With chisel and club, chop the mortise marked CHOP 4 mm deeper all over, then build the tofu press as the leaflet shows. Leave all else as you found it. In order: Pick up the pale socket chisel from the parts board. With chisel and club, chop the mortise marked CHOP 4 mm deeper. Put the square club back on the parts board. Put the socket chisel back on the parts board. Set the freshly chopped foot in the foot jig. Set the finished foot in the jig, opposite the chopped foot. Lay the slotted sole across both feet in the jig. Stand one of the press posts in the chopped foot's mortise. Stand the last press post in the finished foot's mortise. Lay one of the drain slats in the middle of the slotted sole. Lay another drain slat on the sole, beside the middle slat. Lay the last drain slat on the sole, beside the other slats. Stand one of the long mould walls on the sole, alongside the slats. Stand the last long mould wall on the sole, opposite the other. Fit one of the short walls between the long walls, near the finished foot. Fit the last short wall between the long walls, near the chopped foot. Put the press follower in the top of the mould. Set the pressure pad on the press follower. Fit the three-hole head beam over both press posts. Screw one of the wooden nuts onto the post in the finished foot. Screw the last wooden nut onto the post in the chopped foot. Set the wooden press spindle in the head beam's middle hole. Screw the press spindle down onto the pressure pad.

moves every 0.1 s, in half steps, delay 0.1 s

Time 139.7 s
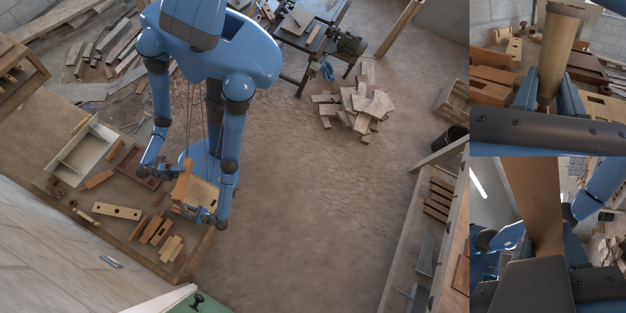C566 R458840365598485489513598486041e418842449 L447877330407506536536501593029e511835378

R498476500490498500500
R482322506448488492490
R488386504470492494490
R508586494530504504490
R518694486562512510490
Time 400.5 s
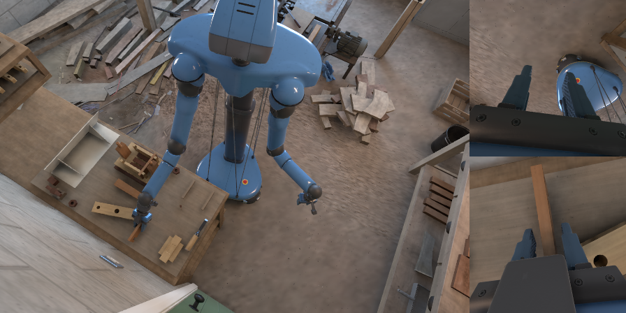C566 R386901307471582450413500549039e441834405 L623899344500600499400500500045e576847409

hold
hold
hold
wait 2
R500498500
R500490500
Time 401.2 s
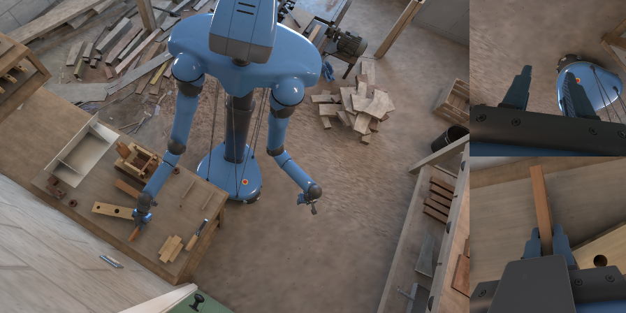C566 R386900307471582450413500549018e441834405 L623899344500600499400500500045e576847409

R500476500
R500460502
R500452502
R500468500
hold
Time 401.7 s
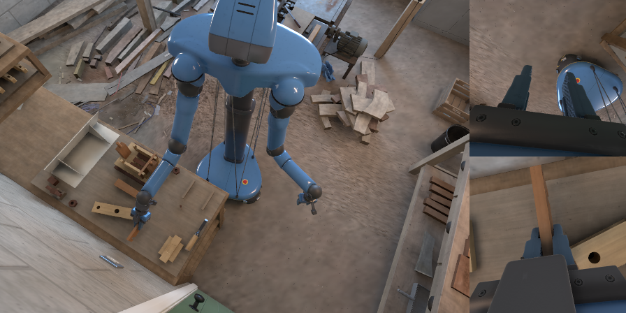C566 R386893308471582450413500549018e442835406 L623899344500600499400500500045e576847409

hold
R500498500
hold
hold
B496505500
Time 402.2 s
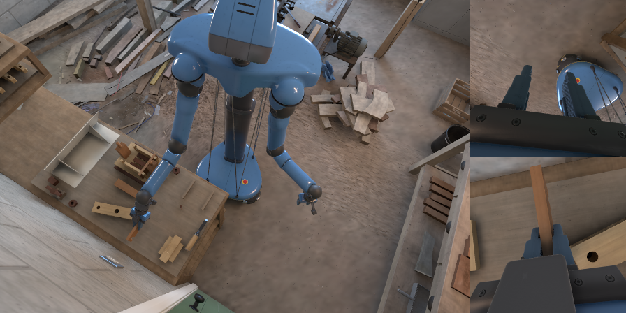C566 R386892307471582450413500549018e442835406 L623900344500600499400500500045e576847409

B490511500
B487514500
B490510500
hold
hold
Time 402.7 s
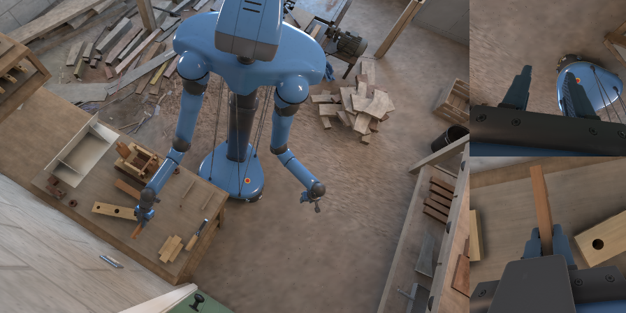C566 R393891311471582450413500549018e447835409 L629900348500600499400500500045e582847413

hold
hold
hold
hold
hold
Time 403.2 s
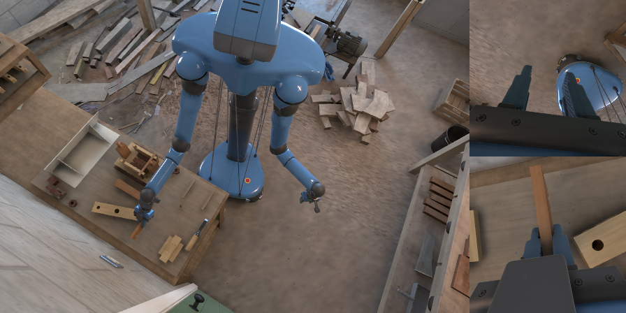C566 R391892310472582450413500549018e447835409 L628899347500600499400500500045e582847413

hold
hold
hold
R504466514508490506500
R510430532516478512500
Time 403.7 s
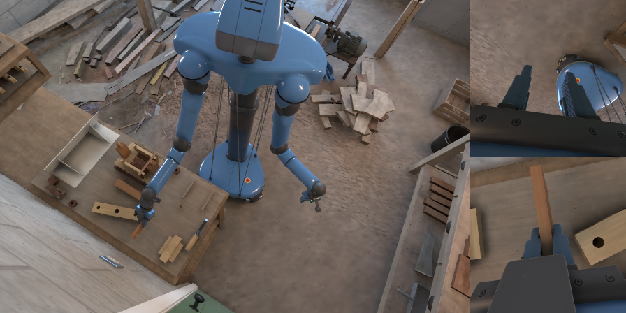C566 R392891311472582451413499548018e448836411 L629899347500600499400500500045e582847413

R494426552516480510500
R472438570512486506500
R455450578508490502500
R449460582506492498500
R449464584506494498500
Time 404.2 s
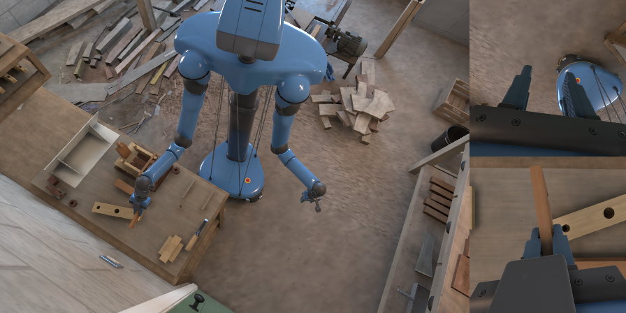C566 R386874327473585455407488534018e447839419 L629900348500600499400500500045e582847413

R455464588504494498500
R461464590502492498500
R465466592500492498500
R467466594500494498500
R471470596500494498500
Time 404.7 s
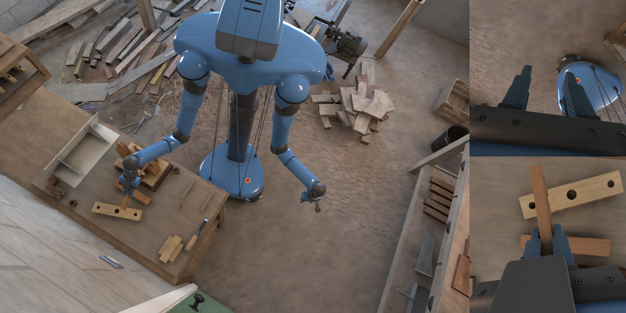C566 R376865349477587455405489528018e445841426 L629900348500600499400500500045e582847413

R475474598
R479474598498498500500
R483478600496500500500
R487484602496504498500
R489494604494510496500
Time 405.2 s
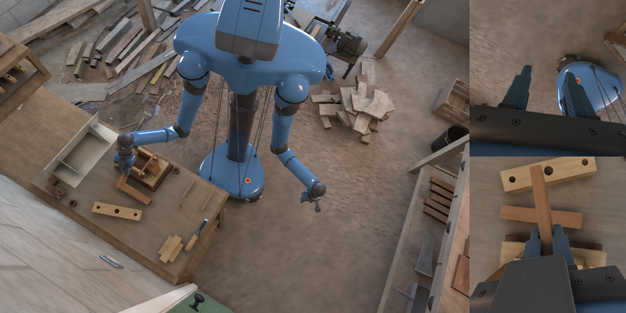C566 R369857378479586453404491526018e446844438 L629899348500600499400500500045e582847413

R487500602492518496500
R489506602490524494500
R491512598490526494500
R495520578492524496500
R500526554494518496500
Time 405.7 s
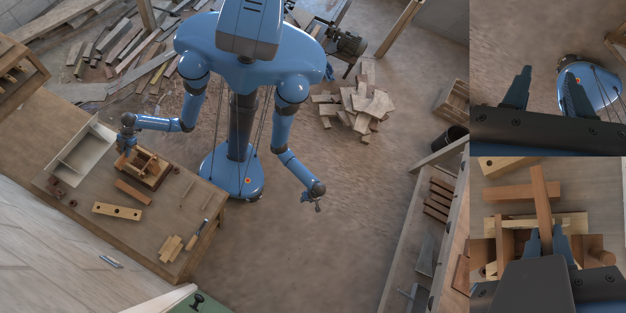C566 R367859405474583450410498544018e453846447 L629899348500600499400500500045e582847413

R500520528496510498500
hold
hold
R500498500
hold
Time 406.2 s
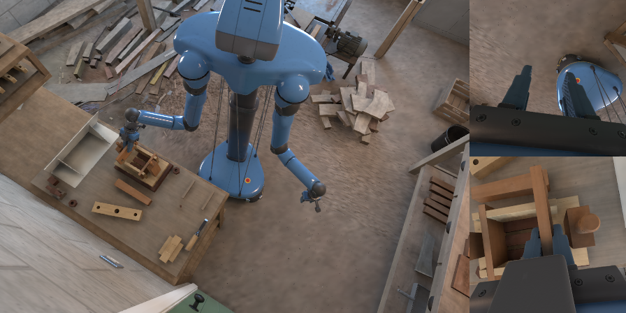C566 R367862410472582450413500550018e456847448 L629899348500600499400500500045e582847413

R504502502
R506504500
R504508500
R502510500
hold
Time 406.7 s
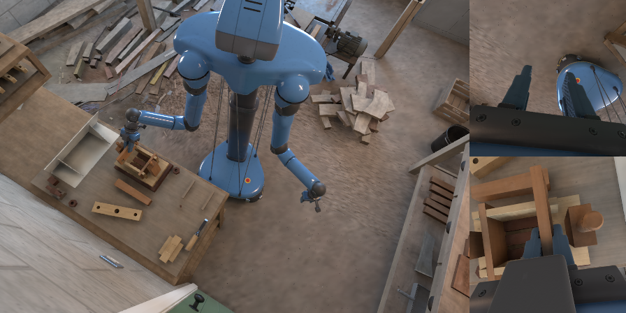C566 R367863410471582450413500550018e457847448 L629899348500600499400500500045e582847413

R502504500502500498500
R500504500
hold
hold
R502496500
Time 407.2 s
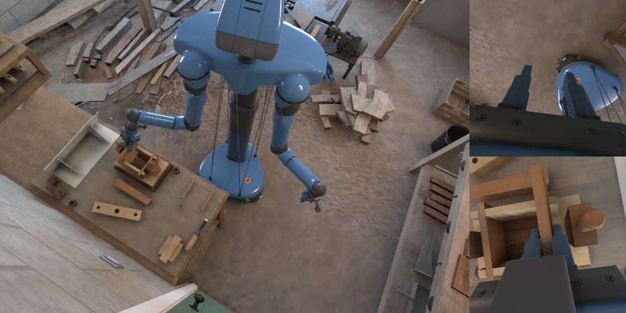C566 R367864410471581450413500550018e457847448 L629900348500600499400500500045e582847413

R500490500
hold
R500496500
hold
hold
hold
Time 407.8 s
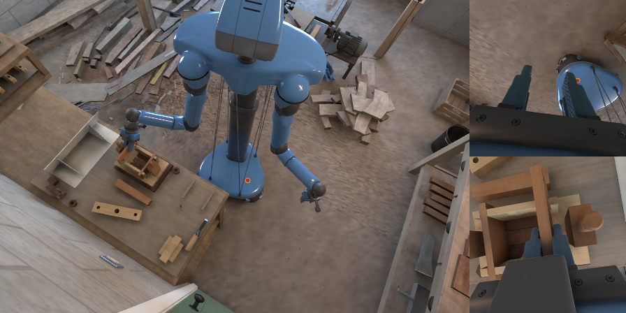C566 R368862410472582450413500550018e456847448 L629899348500600499400500500045e582847413

hold
hold
R500502502
R500506502
R500510502
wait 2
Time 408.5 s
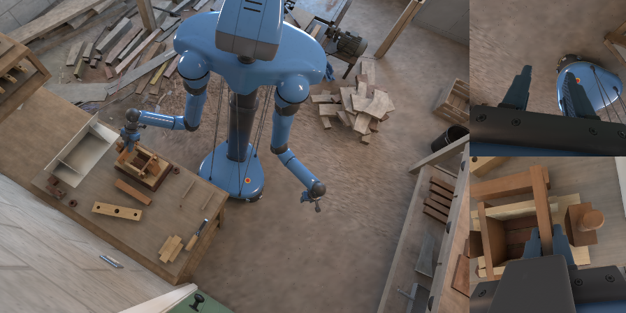C566 R367864410472582450413501550018e457847448 L629899348500600499400500500045e582847413

hold
R502494500
R502490500
hold
hold
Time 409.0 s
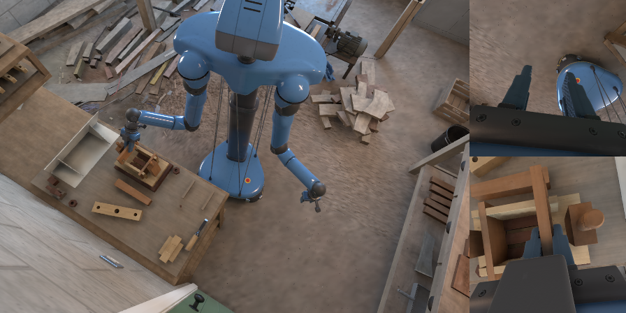C566 R368863410472582450413500550018e457847448 L629899348500600499400500500045e582847413

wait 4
R500504500
R500508500
hold
R500506500500500498500
hold
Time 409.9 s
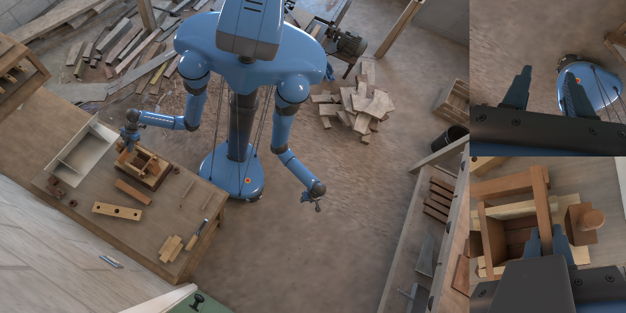C566 R368863410472582450413500550018e457847448 L629900348500600499400500500045e582847413

hold
R500500500
R500494500
R500492500
hold
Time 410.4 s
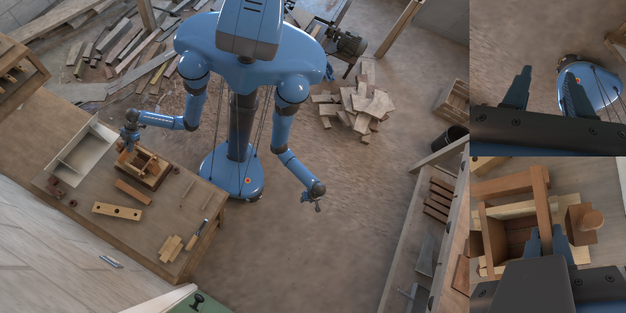C566 R367863410472582450413501550018e456847448 L629899348500600499400500500045e582847413

hold
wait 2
R500500500
R500502500
R500506500
R500508500
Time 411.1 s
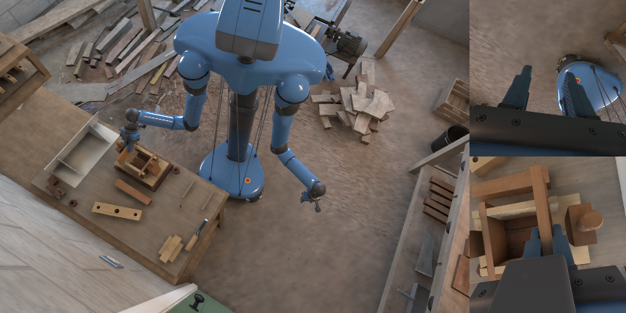C566 R367863410473582450413501550018e456847448 L629899348500600499400500500045e582847413

R500506500
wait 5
R502498500
hold
hold
hold
R500514500
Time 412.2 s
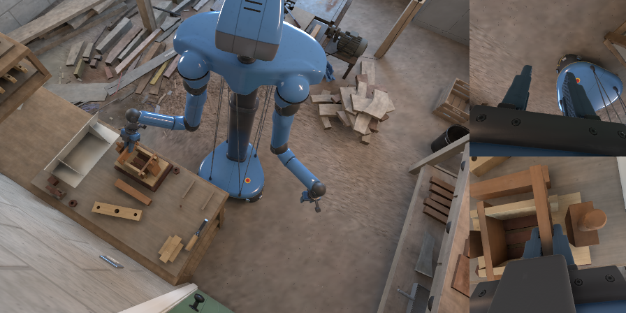C566 R368864410472582450413501550018e457847448 L629899348500600499400500500045e582847413

R502530500
R502534500500500502500
R502532500
R502522500
R500514502
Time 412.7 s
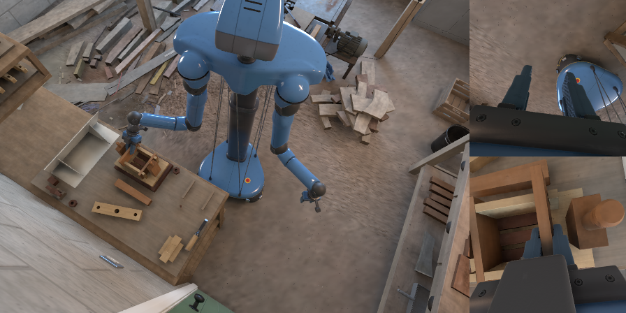C566 R368872410472582450413500550018e460847448 L629899348500600499400500500045e582847413

R500506502
hold
hold
R500500500
R500494500
